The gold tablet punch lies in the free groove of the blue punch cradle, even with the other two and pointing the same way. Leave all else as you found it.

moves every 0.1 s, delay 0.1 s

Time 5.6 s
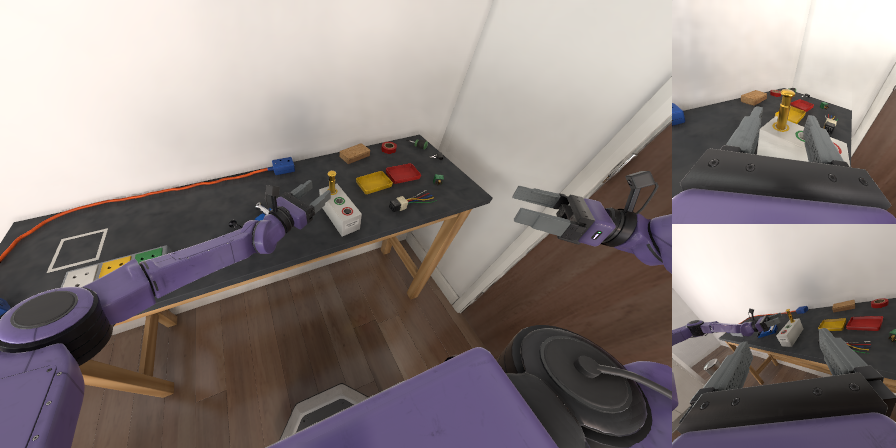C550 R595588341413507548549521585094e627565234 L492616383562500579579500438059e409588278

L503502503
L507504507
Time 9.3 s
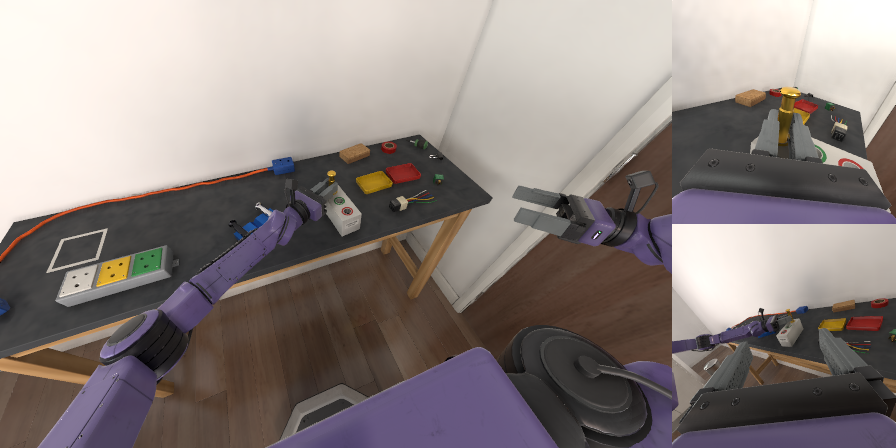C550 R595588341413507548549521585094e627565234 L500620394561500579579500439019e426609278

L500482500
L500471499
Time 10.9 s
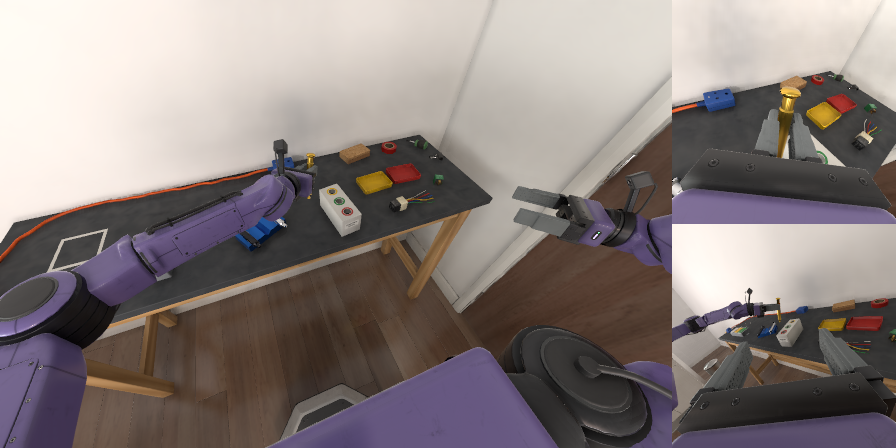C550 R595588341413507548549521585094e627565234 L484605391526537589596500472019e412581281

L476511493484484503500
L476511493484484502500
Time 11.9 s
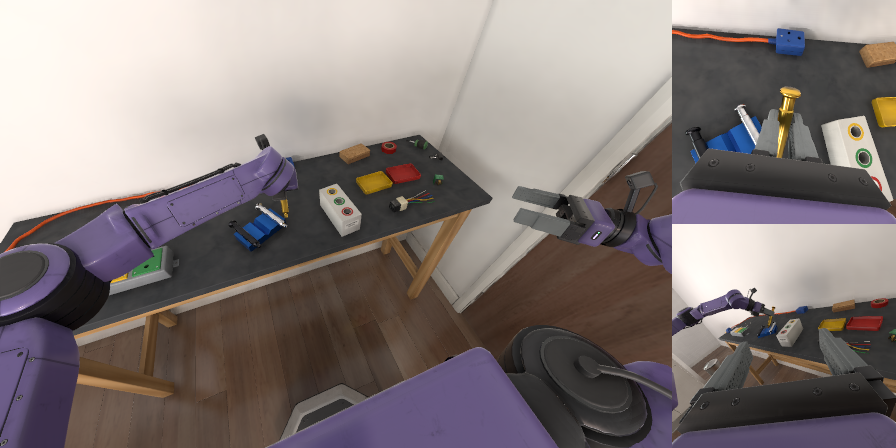C550 R595588341413507548549521585094e627565234 L463616383486578561597499523019e418568284

L479511490485484495500
L480511490485484495500
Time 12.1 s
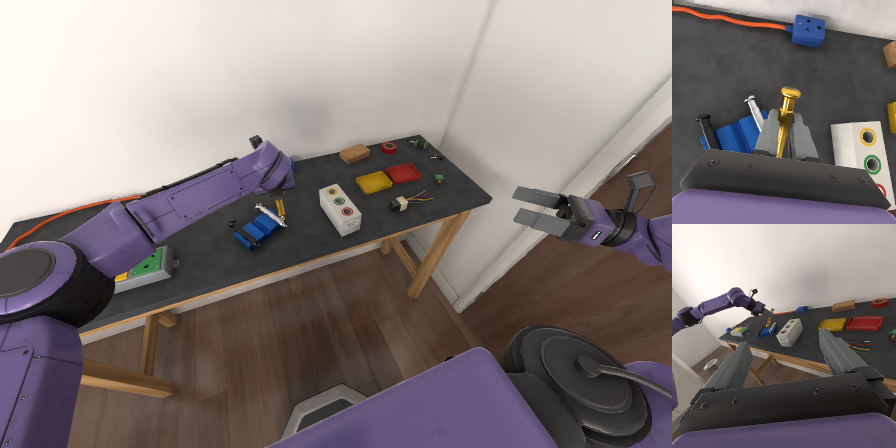C550 R595588341413507548549521585094e627565234 L459618381483584551595499533019e420568284

L479511489485484494500
L480511489486484493500
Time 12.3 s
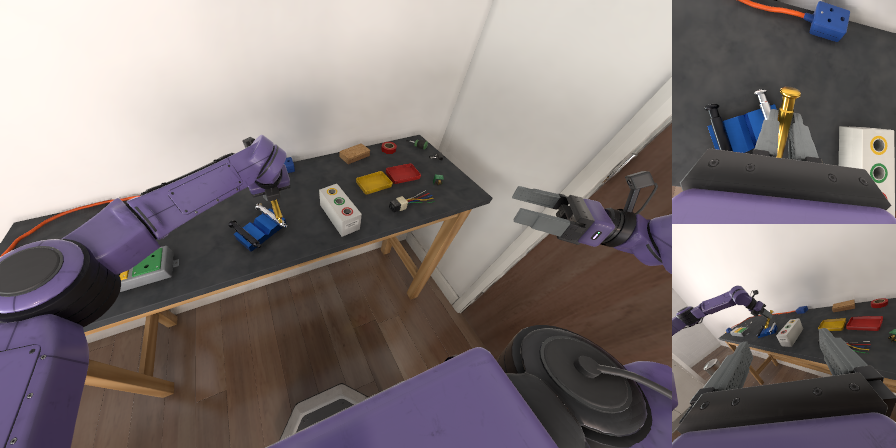C550 R595588341413507548549521585094e627565234 L455621379481589542591499542019e422568285

L481511489486484492500
L481511490486484492500
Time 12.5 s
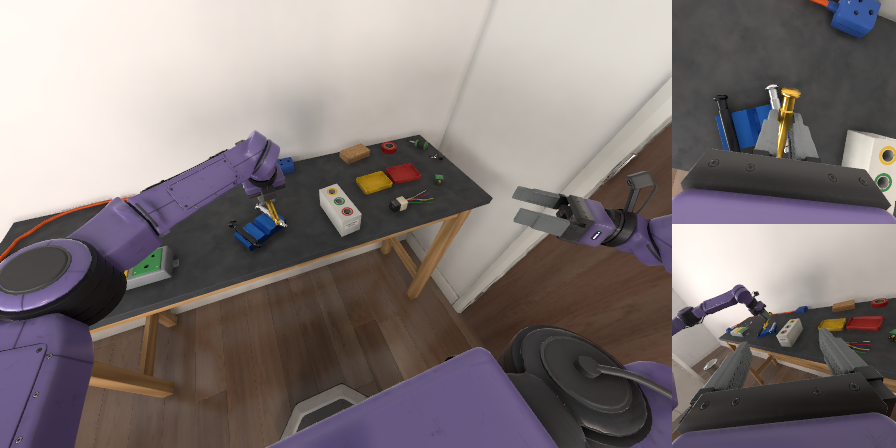C550 R595588341413507548549521585094e627565234 L452623377482593532586499551019e423569285

L482512490486484491500
L482512490487484491500
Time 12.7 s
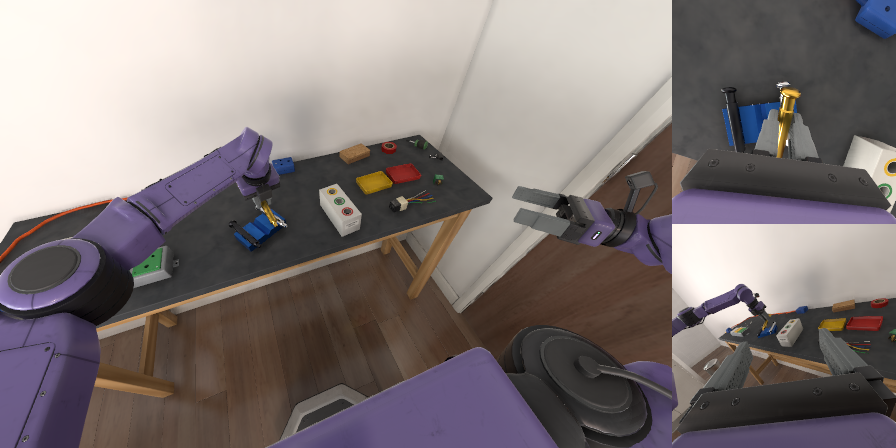C550 R595588341413507548549521585094e627565234 L449625376485596522581499559019e425570286

L482512490488485490500
L483510491489485490500
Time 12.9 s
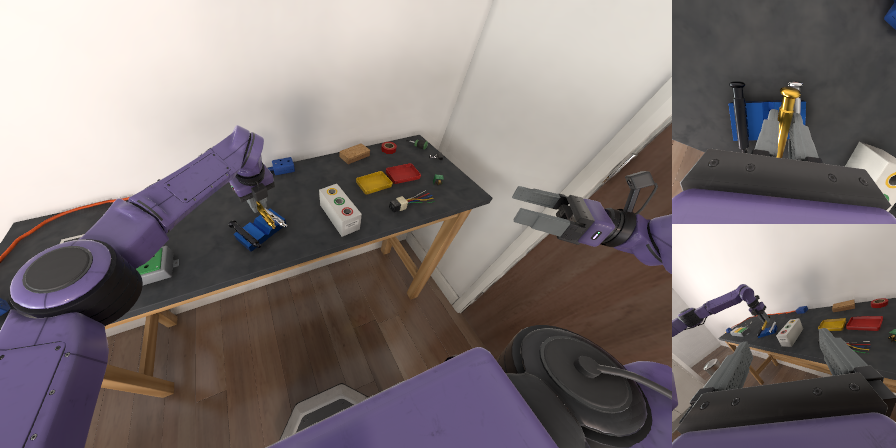C550 R595588341413507548549521585094e627565234 L445627374489598513575499566019e426571286

L485509492491487491500
L489507494493490494500
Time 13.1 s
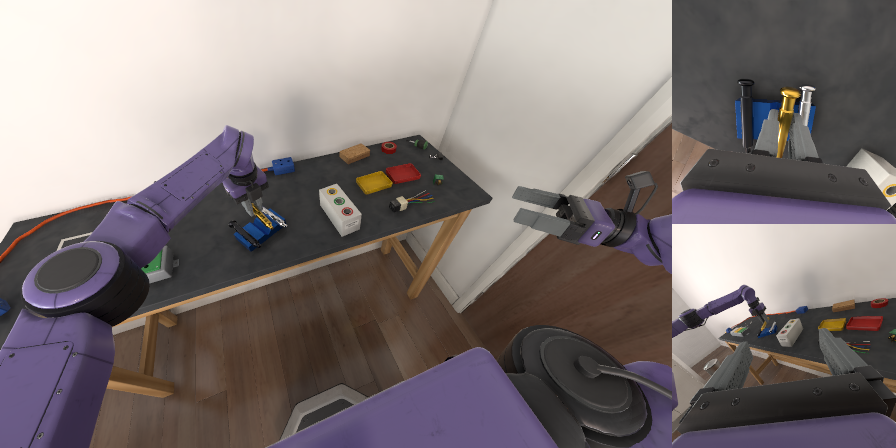C550 R595588341413507548549521585094e627565234 L443629373494600506568499573019e428573287

L494504496496494496500
hold
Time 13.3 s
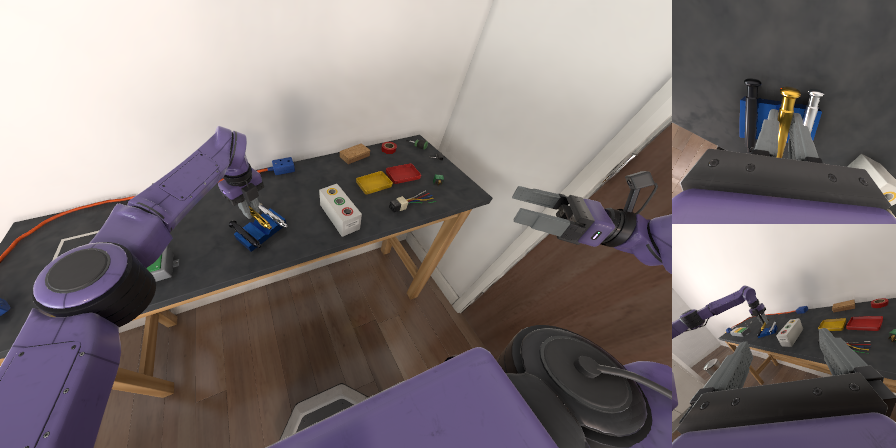C550 R595588341413507548549521585094e627565234 L441630372497600503565500576019e429573287

hold
L499499499
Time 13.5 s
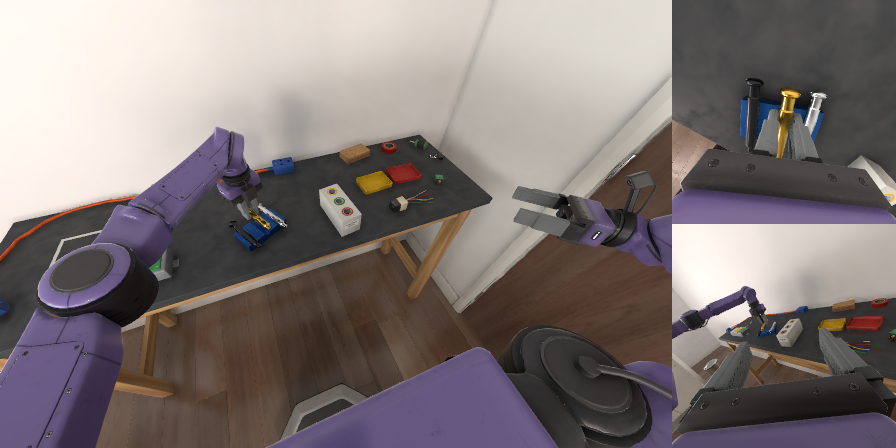C550 R595588341413507548549521585094e627565234 L441631372498600503564500576019e429574287

hold
hold
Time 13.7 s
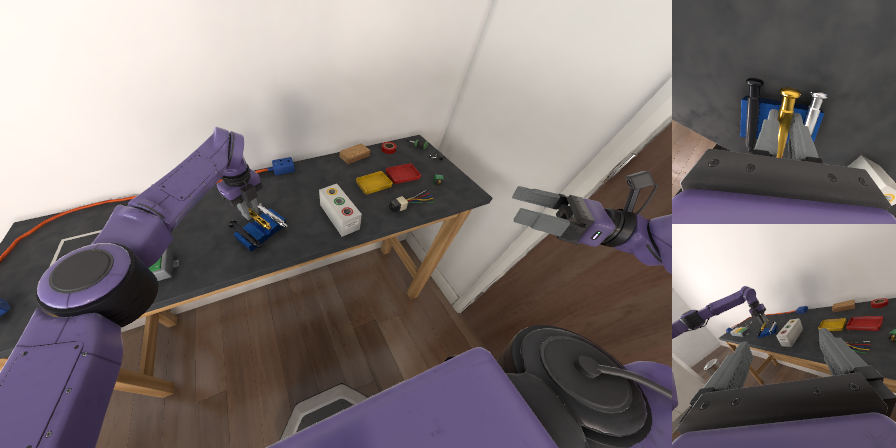C550 R595588341413507548549521585094e627565234 L441631372498600503565500576019e429574287

hold
L500502500
L501506499
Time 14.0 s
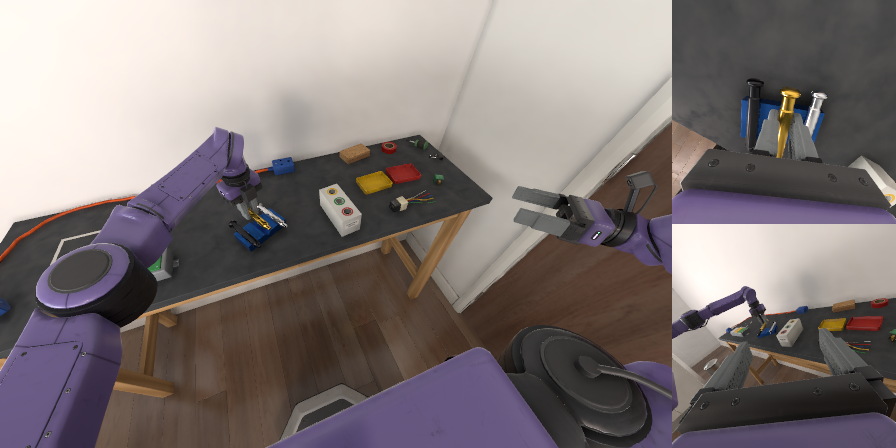C550 R595588341413507548549521585094e627565234 L441631372498600503565500576019e429574287

L501512498
L502515498
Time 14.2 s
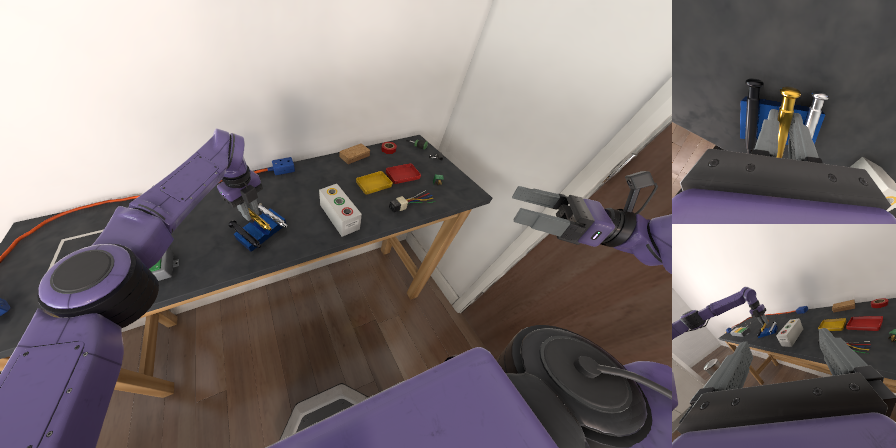C550 R595588341413507548549521585094e627565234 L441633371497600503565500576019e428575287

L501515499499499500500
L501513499
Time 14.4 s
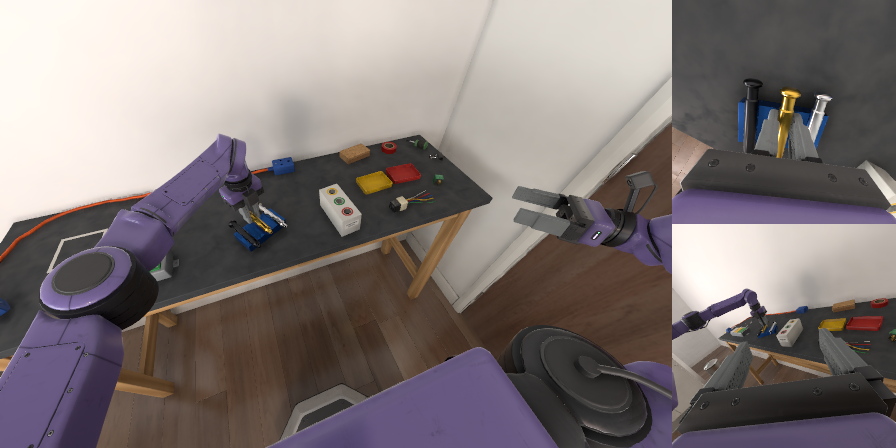C550 R595588341413507548549521585094e627565234 L441636371497600502564500577019e429576287

L500509499
L500505499
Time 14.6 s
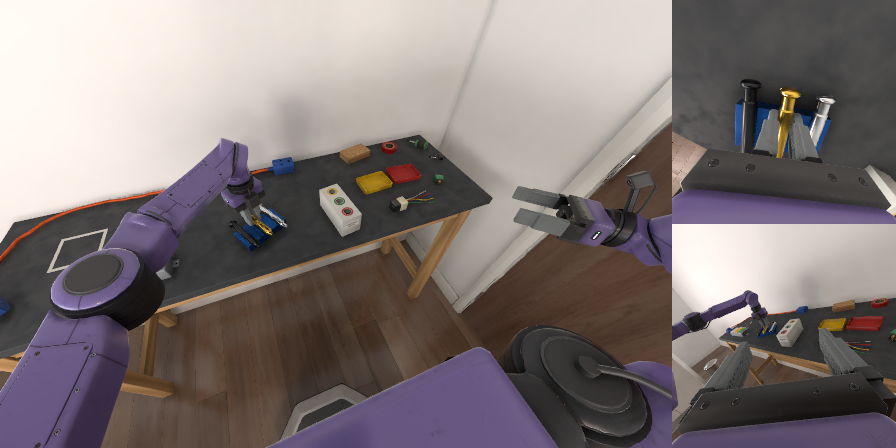C550 R595588341413507548549521585094e627565234 L441638371497600502564500577019e429577287

hold
hold
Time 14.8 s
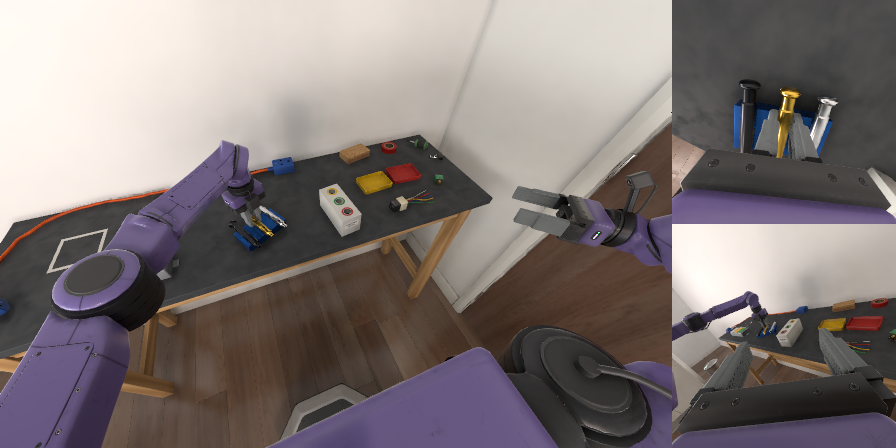C550 R595588341413507548549521585094e627565234 L441639371497600502564500577019e429577287

hold
L500500500500500500512
hold
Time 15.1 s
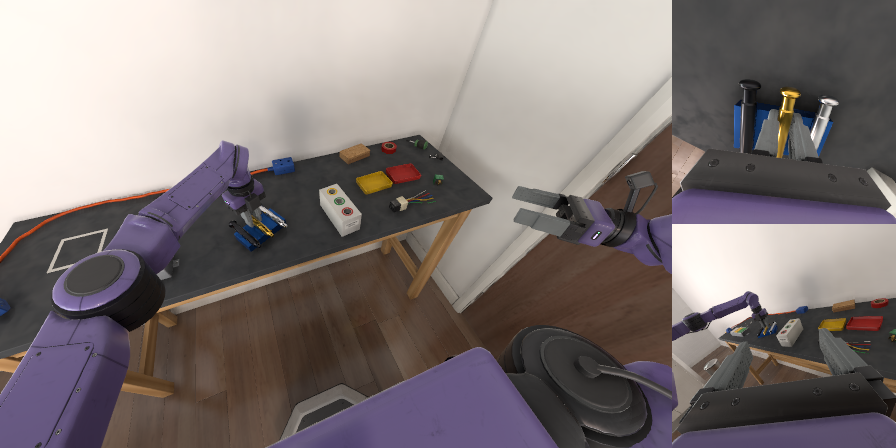C550 R595588341413507548549521585094e627565234 L441639371497600502564500577019e429578287

hold
hold
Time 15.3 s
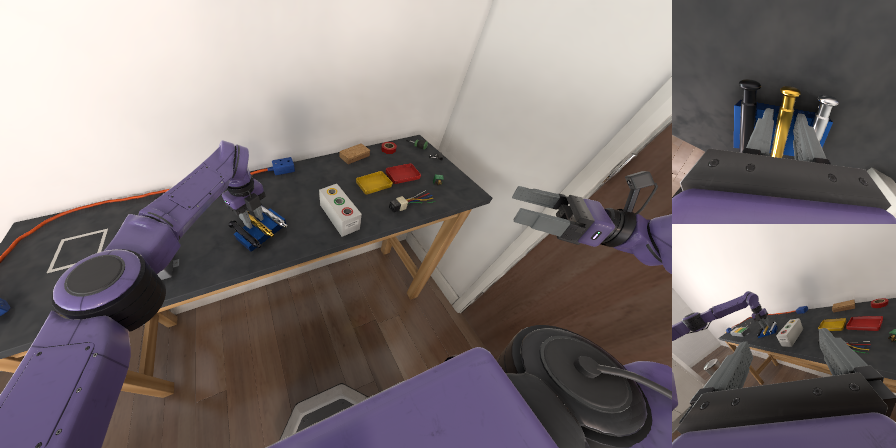C550 R595588341413507548549521585094e627565235 L441638371497600502564500577031e429578287

hold
L500496500
L500490499501500500504
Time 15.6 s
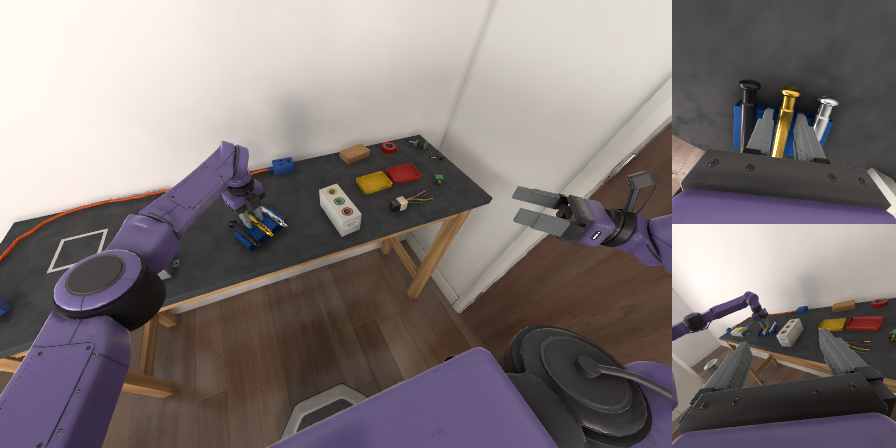C550 R595588341413507548549521585094e627565234 L441638371497600502564500577031e430577287

L500480498503500500500
L500473496506500500519
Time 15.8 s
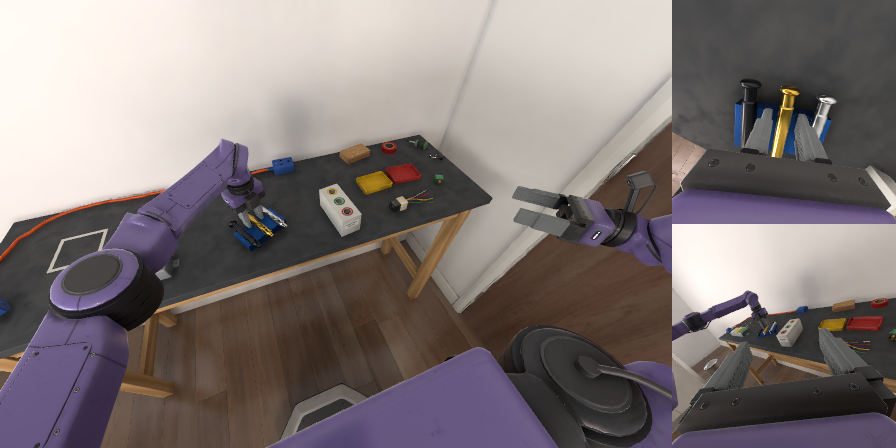C550 R595588341413507548549521585094e626565234 L441636371497600503564499577035e427576287

L499470493511500500500
L500470490516500500518
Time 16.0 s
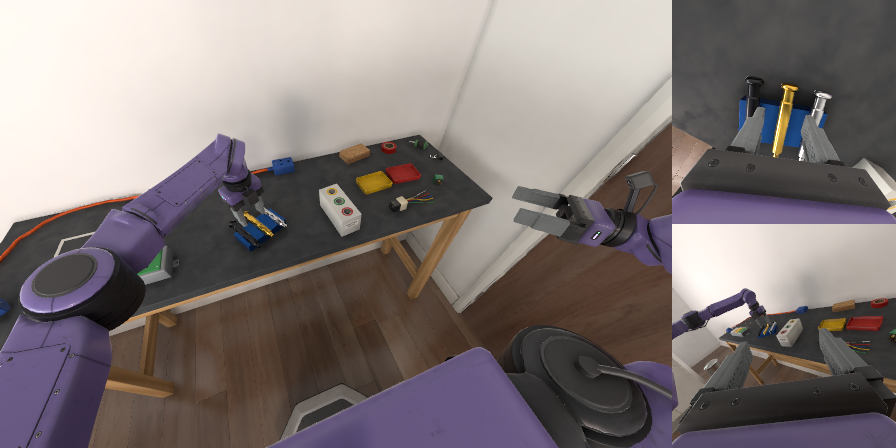C550 R595588341413507548549521585094e626565234 L441630370497600508564495577052e420573285

L500471487520500500500
L500471485522500500519e448498471
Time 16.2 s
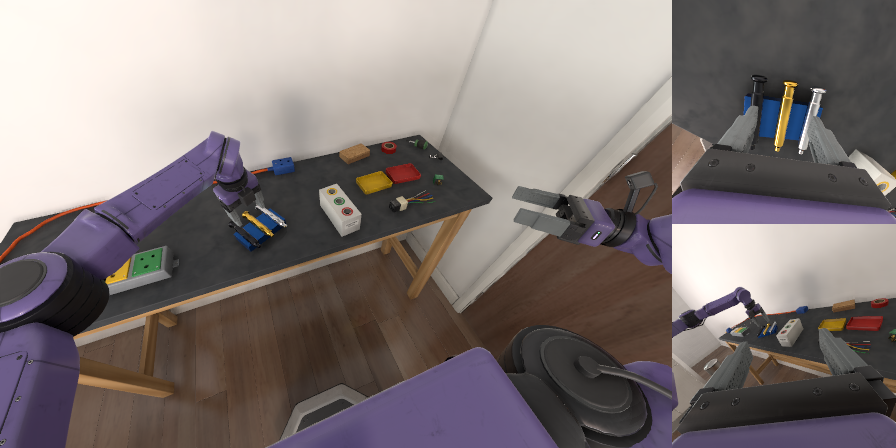C550 R595588341413507548549521585094e627565234 L441625368496598520564487576071e410571280

L500472485522500500500
L501474485520501500504
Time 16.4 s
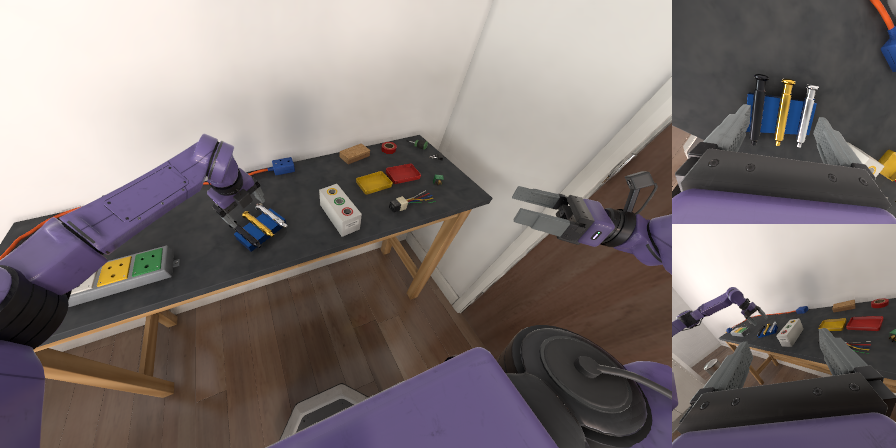C550 R595588341413507548549521585094e627565235 L441620366496594534564476573090e401571275

L501479489516501500500
L501485492511501500500
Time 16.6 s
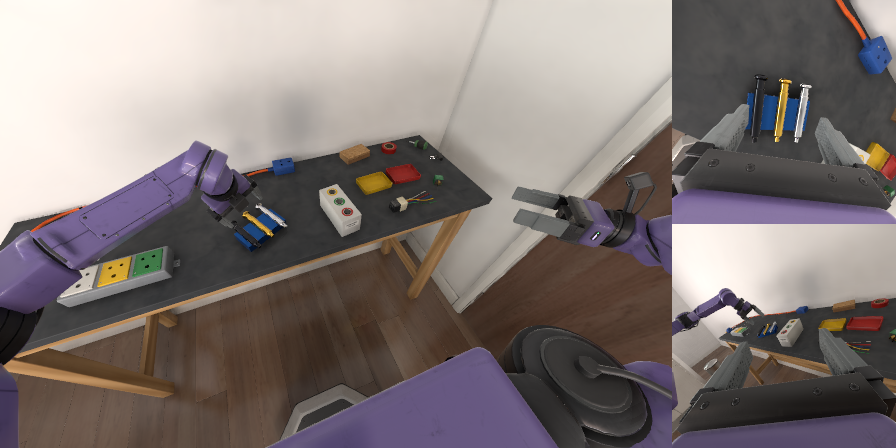C550 R595588341413507548549521585094e627565235 L441616363496590544564468570094e396571270

L501492496506500500500
hold
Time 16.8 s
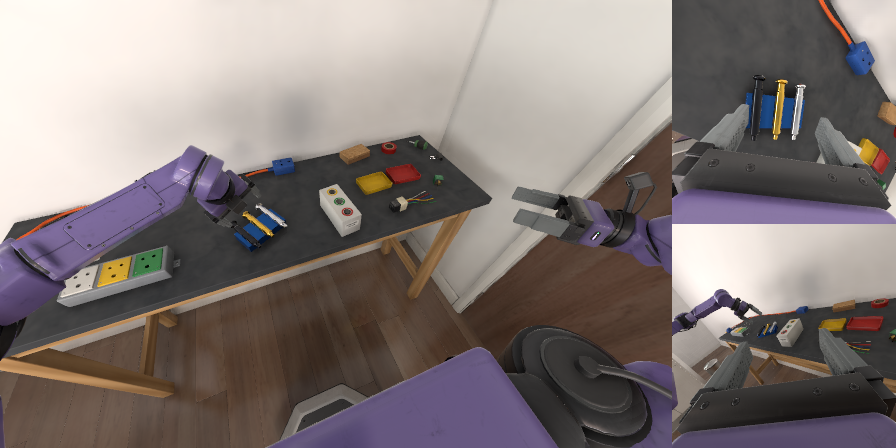C550 R595588341413507548549521585094e627565235 L442615362496588548564465568094e394571269

hold
hold
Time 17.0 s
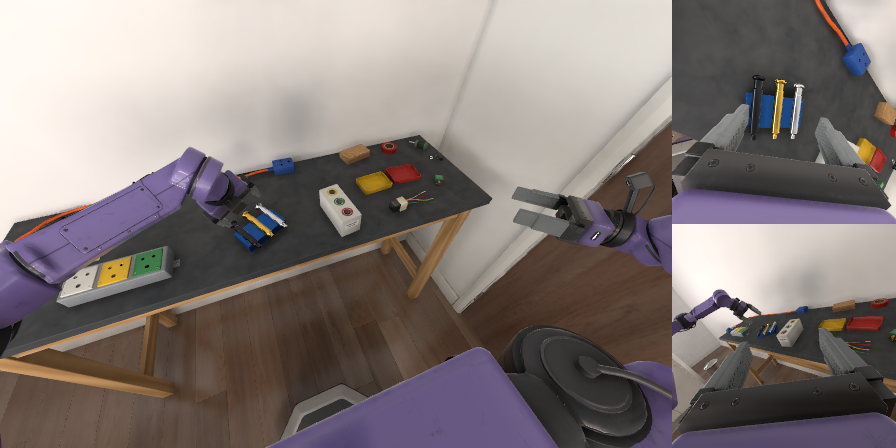C550 R595588341413507548549521585094e627565235 L442614362496587549564465568094e393571268

hold
hold
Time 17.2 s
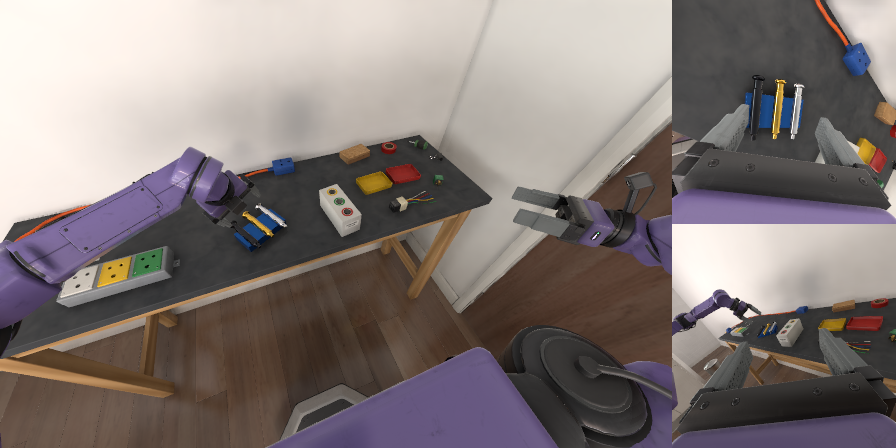C550 R595588341413507548549521585094e627565235 L442614362496587549564465568094e393571268

hold
hold
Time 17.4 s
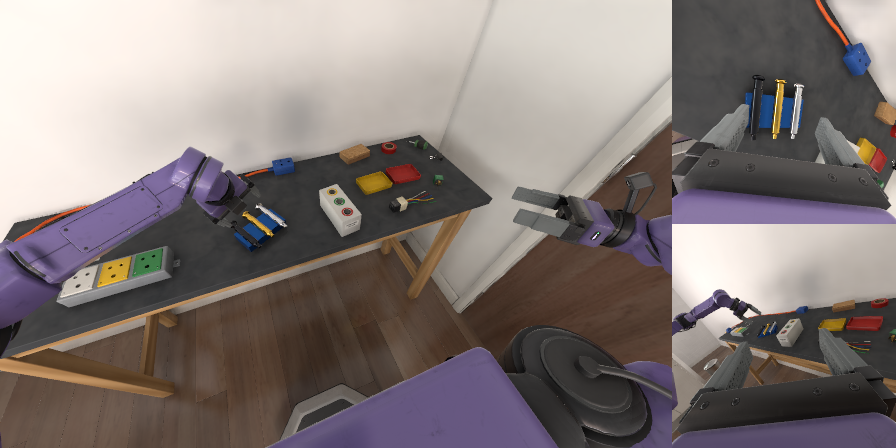C550 R595588341413507548549521585094e627565235 L442614362496587549564465568094e394571268

hold
hold
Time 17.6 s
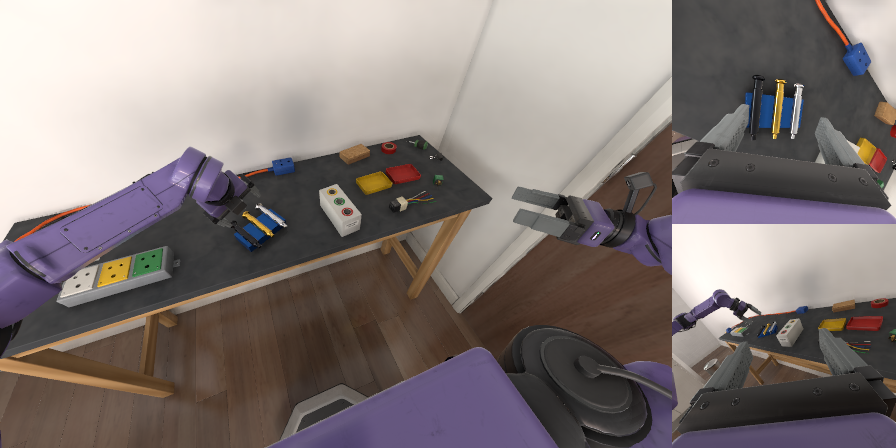C550 R595588341413507548549521585094e627565235 L442614362496587549564465568094e394571268

done
